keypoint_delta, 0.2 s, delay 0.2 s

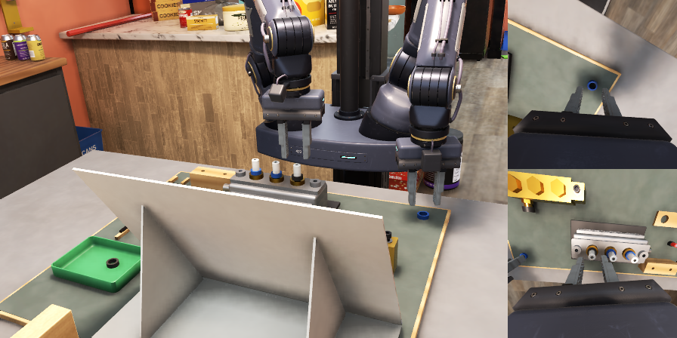R 53 387 934, 0 100 0, -96 0 28, 32. L 297 487 891, 0 100 1, 99 0 -11, 36. Base. Camera 542, -3 41 91, 100 8 0

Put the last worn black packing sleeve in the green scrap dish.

R501535500500500500500500500 L500527501500499500500499500 B500500500
